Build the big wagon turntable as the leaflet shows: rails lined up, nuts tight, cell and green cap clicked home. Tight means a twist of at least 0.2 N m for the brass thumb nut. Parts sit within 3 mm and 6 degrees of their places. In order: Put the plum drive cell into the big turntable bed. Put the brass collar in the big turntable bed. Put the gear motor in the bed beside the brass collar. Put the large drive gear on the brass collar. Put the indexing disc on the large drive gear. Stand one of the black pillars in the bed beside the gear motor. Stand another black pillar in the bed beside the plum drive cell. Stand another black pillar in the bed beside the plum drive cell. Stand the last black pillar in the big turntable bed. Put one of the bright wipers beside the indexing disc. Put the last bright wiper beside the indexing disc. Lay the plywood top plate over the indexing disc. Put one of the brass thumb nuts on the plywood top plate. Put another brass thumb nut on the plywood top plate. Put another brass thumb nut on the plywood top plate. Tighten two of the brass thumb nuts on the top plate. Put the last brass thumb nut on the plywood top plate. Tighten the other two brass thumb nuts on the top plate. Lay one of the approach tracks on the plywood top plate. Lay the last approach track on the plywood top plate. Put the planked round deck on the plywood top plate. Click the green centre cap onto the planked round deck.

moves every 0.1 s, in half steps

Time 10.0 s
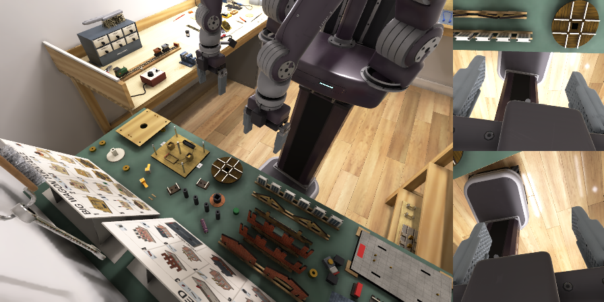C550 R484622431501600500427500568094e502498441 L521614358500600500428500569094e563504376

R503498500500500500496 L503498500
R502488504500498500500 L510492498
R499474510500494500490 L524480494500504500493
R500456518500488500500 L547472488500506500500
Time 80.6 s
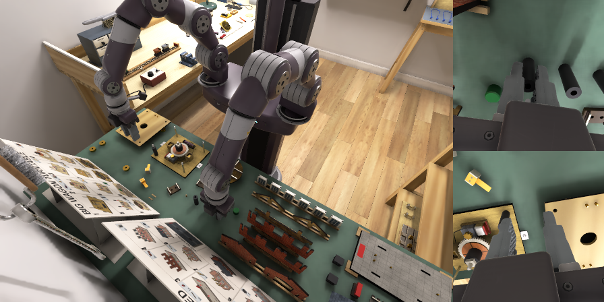C550 R408656399500600500417500555034e444550433 L490678331500600500418500557015e518568365

L503454503
L499432511
L495420525
L488424552
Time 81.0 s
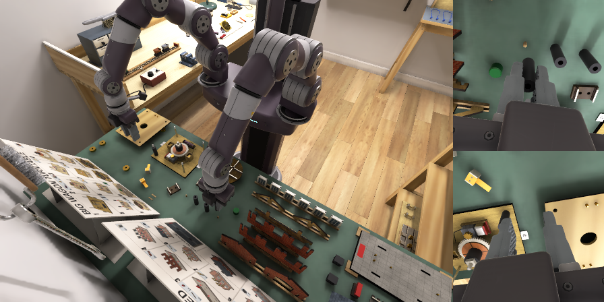C550 R408656399500600500417500555034e444550433 L490664335499600499418500557015e522559371

L482438578
L479464599
L476484609
L476496609
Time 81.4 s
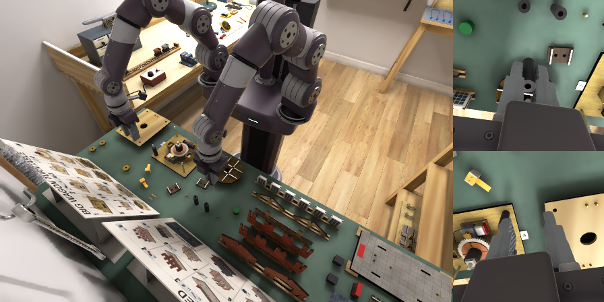C550 R408656399500600500417500555034e444550433 L484657355500600499418501557015e522550384

L475498610
L478498610
L478498610
L478500610
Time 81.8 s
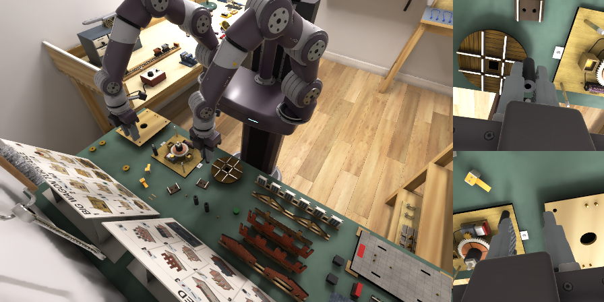C550 R408656399500600500417500555034e444550433 L479657379500600499418501557015e520547396

L476500609
L477500597
L481498586
L487498566
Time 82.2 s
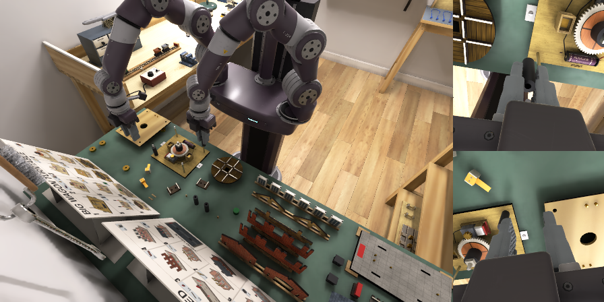C550 R408656399500600500417500555034e444550433 L474657398500600499418500557015e518547406

L492498546
L495500525
hold
hold
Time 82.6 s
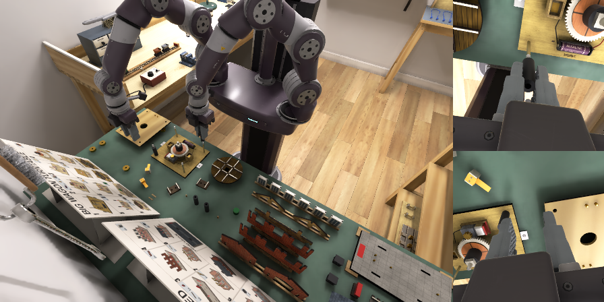C550 R408656399500600500417500555034e444550433 L473657403500600500418500557015e517547408

L503498500500500500500
hold
L501502502
L501508502
L504510502
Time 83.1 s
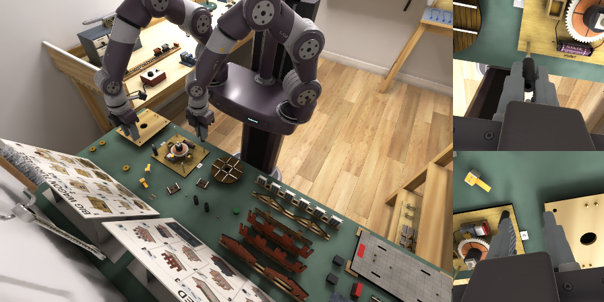C550 R408656399500600500417500555034e444550433 L473659403500600500418500557015e516547408

L504508502
L503508500
L503510500
L503510500
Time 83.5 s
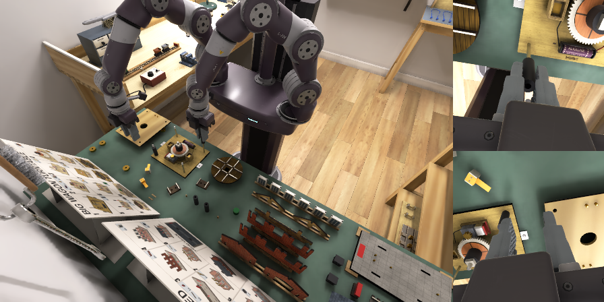C550 R408656399500600500417500555034e444550433 L473661403500600500418500557015e515549408

L503508500
L503508500
L503510500
L503510500
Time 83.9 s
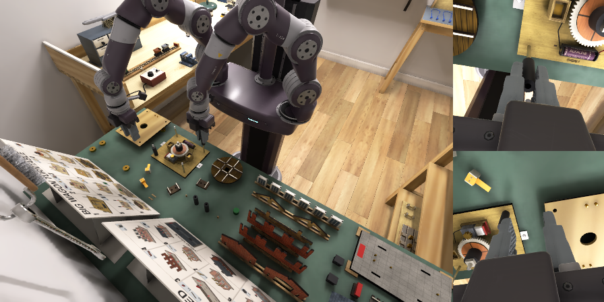C550 R408656399500600500417500555034e444550433 L473663403500600500418500557015e514550408

L503508500
L501504502
hold
L503498500
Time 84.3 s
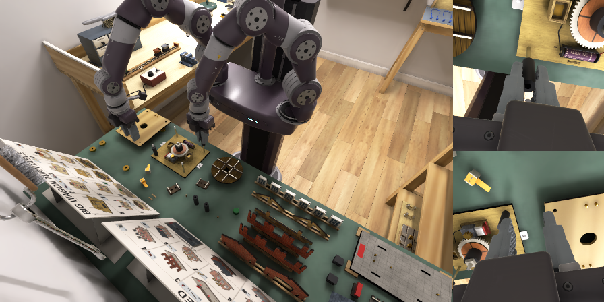C550 R408656399500600500417500555034e444550433 L473664403500600500418500557015e513551408

hold
hold
hold
L503510500
L503522500
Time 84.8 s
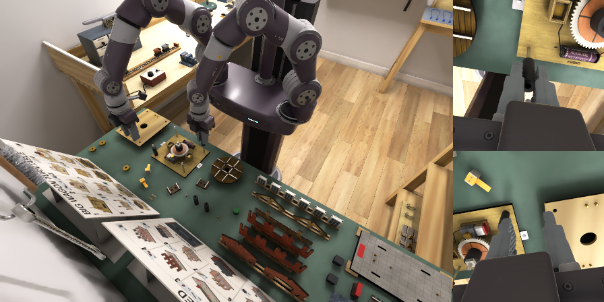C550 R408656399500600500417500555034e444550433 L473665403500600500418500557015e512551408

L501530502
L503534500
L503534500
L503530500
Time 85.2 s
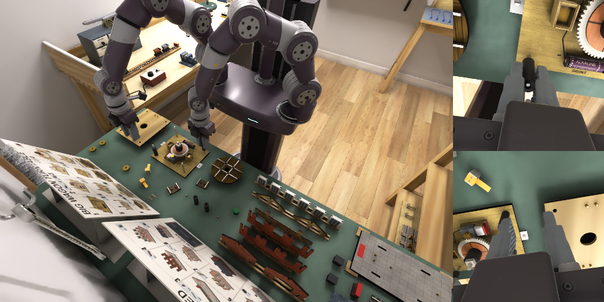C550 R408656399500600500417500555034e444550433 L473673403500600500418500557015e508556407

L503522500
L503514500
L503508500
L503506500
